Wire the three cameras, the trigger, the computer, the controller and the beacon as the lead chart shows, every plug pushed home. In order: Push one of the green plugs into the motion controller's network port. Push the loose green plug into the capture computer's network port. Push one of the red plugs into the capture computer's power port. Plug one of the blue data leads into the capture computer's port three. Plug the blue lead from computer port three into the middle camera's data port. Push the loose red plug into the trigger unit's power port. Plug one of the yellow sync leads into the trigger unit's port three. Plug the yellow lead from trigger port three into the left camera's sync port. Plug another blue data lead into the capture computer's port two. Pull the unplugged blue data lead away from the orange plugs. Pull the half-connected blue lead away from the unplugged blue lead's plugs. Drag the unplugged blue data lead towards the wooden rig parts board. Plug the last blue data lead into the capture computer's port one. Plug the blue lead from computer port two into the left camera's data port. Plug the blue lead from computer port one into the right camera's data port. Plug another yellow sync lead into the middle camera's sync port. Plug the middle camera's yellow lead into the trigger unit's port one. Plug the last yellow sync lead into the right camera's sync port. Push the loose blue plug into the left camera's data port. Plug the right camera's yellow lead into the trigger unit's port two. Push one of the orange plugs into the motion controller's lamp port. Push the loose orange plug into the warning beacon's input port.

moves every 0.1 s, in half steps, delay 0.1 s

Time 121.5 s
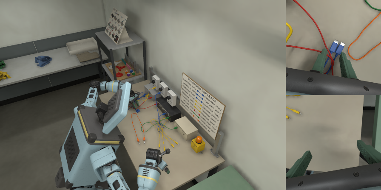C538 R518794429526594523566500425110e477766349 L472817603533590472436500423031e377763618

hold
L502506499497506497489
L505512496495512494500
L508518494494516492500
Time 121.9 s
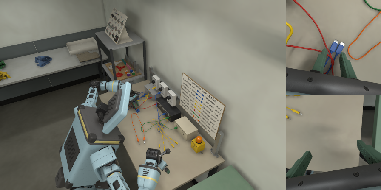C538 R518794429526594523566500425110e477766349 L472818602534589470434500425020e377764618

L509522492494518492500
L506524492495514494500
L505524493
L505522493
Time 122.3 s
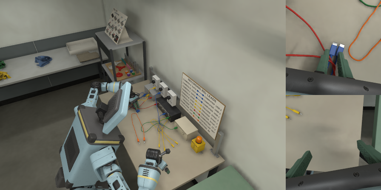C538 R518794429526594523566500425110e477766349 L474823601534586463426500433020e379766618

L506518495
L502514496
L502514496500500500479
hold
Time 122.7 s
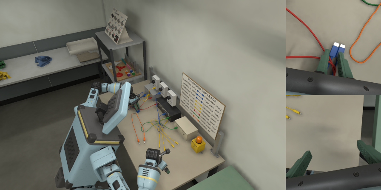C538 R518794429526594523566500425110e477766349 L474824600535586463426501433020e379766618

hold
L500514500
hold
hold
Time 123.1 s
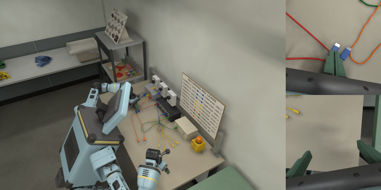C538 R518794429526594523566500425110e477766349 L475824600535586462426501433001e379766618

hold
hold
L498514501501500502530
hold
hold
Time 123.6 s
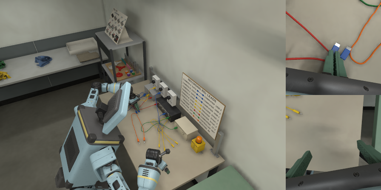C538 R518794429526594523566500425110e477766349 L474824600535586462426501433018e379767618

hold
hold
hold
L498502501
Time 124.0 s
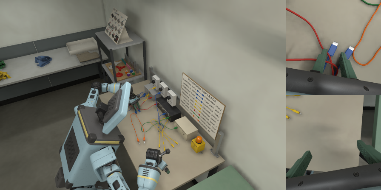C538 R518794429526594523566500425110e477766349 L474824600535586462426501433031e379767618

L492488506
L489468512
L486450517
L487450516e487484500
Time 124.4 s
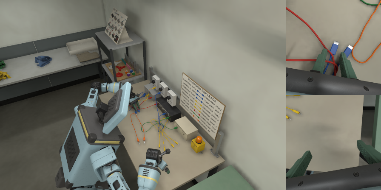C538 R518794429526594523566500425110e477766349 L473820602535586463426501433031e377765618

L489464512e489486499
L492478506
hold
hold
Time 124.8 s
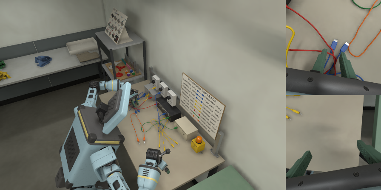C538 R518794429526594523566500425110e477766349 L471813604535586463426501433031e375764618

hold
hold
L499500498497506500500
L497500497496512498500
L496500493493520495500
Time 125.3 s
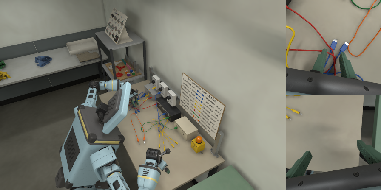C538 R518794429526594523566500425110e477766349 L471813604534586462425500434031e375764618

L494500490490526495500
L492500488489530493500
L492500488489530493500
L492500488489530493500
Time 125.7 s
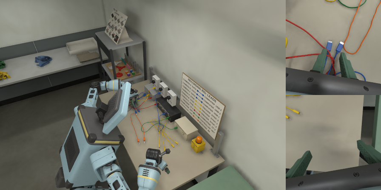C538 R518794429526594523566500425110e477766349 L469813602528581449413500451031e378765618

L491500489490526495500
L494500492492520496500
L496500495496512498500
hold
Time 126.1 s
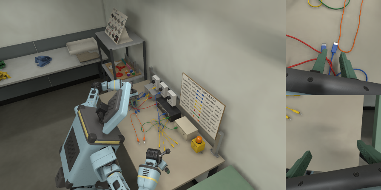C538 R518794429526594523566500425110e477766349 L468813600521577440406500467031e381767618

L500500500
hold
hold
L501518489500504500497
L503534479498508501500e510502499
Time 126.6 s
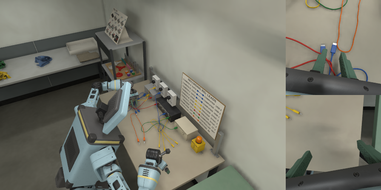C538 R518794429526594523566500425110e477766349 L468813599521577439405500468031e381767618

L503542476498508501500
L505538478500506500500
L502534480500504500500
L502524487
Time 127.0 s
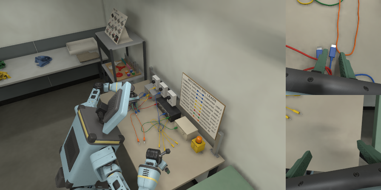C538 R518794429526594523566500425110e477766349 L468822594517577438404500473028e384769618

L501520492
L502518493
L502512496
hold
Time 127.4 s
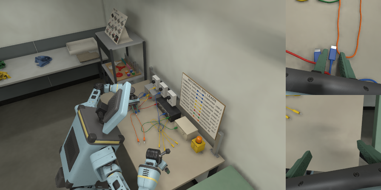C538 R518794429526594523566500425110e477766349 L469825593517576438404500474028e384770618

L500504500500500500472
hold
hold
hold
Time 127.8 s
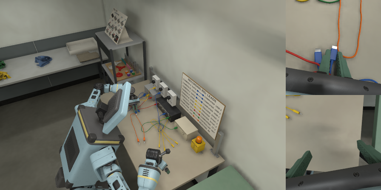C538 R518794429526594523566500425110e477766349 L469825593517576438404500474015e384770618

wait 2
L504498483
L510488465
L517470455500498500500
L521452453500494500500e503478500
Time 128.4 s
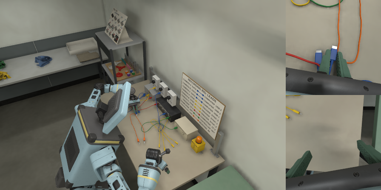C538 R518794429526594523566500425110e477766349 L471823587517577438404500473015e385769618

L526428462500484500500e500468500
L531410474500474500500e496468498
L531420484499466498500e490472501
L529446488497464500500
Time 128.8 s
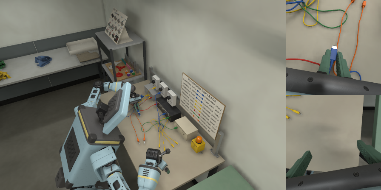C538 R518794429526594523566500425110e477766349 L476806580528577442410500457015e384762618

L526476491498462501500
L523490491500462500500
L520498493502460499500
L520500493500460500500
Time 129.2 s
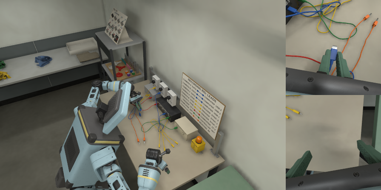C538 R518794429526594523566500425110e477766349 L481803579541576450423500436015e383761618

L519500492500462500500
L520500493500462500500
L520498493499462498500e503482497
L519500492500462500500
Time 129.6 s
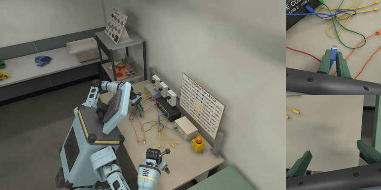C538 R518794429526594523566500425110e477766349 L486803577555576466448500415015e382759617

L518498493500460500500
L519500494500460500500
L519500494500460500500
L518500493500460500500
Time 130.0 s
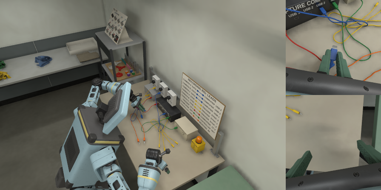C538 R518794429526594523566500425110e477766349 L490803576562576483474500403015e386755617

L516498494500462500500
L516498494500462500500
L516500494500460500500
L515500493500460500500e549478487
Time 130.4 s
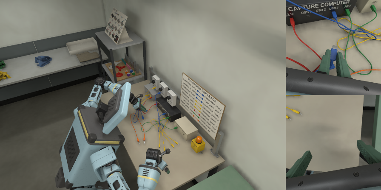C538 R518794429526594523566500425110e477766349 L493803574565576502503500400015e394753615

L515500493500460500500
L516500494500460500500
L527508501498462501500
L542516509498464501500
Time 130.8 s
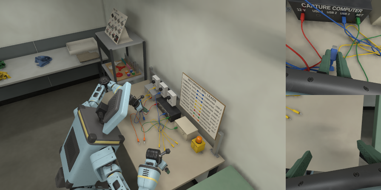C538 R518794429526594523566500425110e477766349 L497804574561576520531500405015e406750612

L563530522500474500500
L581540534500486500500e564520477
L586544543e553518479
L582542541
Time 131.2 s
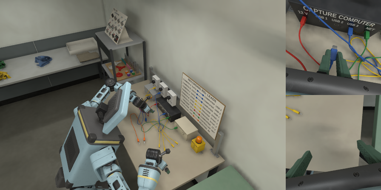C538 R518794429526594523566500425110e477766349 L513811580558577527543500410015e419752607

L560532530
L537516519
L516508510
hold
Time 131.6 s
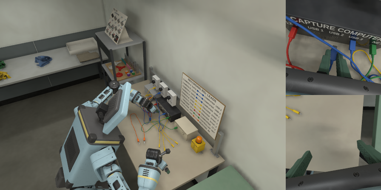C538 R518794429526594523566500425110e477766349 L523816584558577527543500410015e425756604

L500500500502500499500
hold
hold
hold
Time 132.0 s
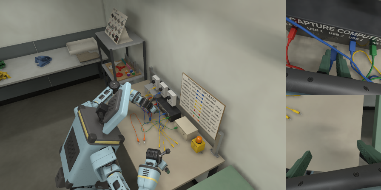C538 R518794429526594523566500425110e477766349 L523816584558576528543500410015e425756604

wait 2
L509502508500498500500
L519506513500498497500
L520506512
L516504510
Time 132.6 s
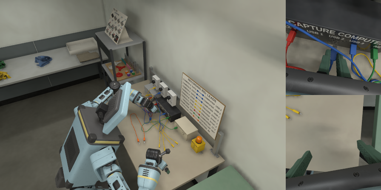C538 R518794429526594523566500425110e477766349 L526817586559576528544500410015e426758604

L515500508
L514500507
L516502507502498499500
L519502510502498496500e513500491
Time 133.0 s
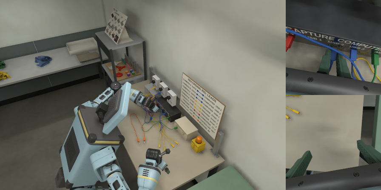C538 R518794429526594523566500425110e477766349 L528817588559576529544500410015e428758602

L520504512503500495500
L523504512
L519504510
hold
